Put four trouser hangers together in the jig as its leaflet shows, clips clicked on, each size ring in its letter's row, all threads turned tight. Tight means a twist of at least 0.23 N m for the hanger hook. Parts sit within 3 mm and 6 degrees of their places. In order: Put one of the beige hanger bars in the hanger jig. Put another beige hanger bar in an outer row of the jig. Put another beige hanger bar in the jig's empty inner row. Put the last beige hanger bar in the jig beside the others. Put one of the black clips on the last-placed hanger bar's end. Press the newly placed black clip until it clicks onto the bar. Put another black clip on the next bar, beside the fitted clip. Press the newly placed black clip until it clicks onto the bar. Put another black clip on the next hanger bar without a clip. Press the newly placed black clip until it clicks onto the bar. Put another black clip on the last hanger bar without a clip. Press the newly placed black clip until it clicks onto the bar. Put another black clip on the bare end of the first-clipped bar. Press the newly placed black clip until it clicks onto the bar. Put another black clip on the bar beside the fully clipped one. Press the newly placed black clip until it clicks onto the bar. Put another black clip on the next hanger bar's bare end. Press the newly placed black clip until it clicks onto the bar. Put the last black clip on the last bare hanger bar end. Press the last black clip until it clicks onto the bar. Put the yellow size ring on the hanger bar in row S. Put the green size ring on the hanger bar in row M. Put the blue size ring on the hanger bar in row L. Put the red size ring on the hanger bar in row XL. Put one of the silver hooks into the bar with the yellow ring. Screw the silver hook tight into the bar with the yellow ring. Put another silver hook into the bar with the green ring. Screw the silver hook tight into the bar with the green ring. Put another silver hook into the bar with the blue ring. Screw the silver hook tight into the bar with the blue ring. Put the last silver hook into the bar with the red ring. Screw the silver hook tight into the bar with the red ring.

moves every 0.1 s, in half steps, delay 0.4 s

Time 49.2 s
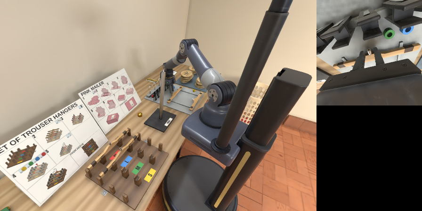C538 R539691547523596487548501588028e551578498

hold
hold
hold
R499500497
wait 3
R503498499501500498472
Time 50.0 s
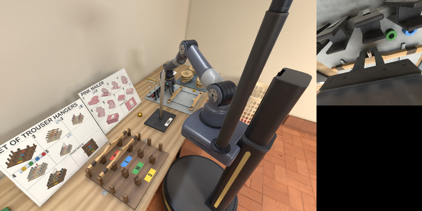C538 R539692547523597487548501588028e551578498

hold
R501498498500500500500
hold
hold
hold
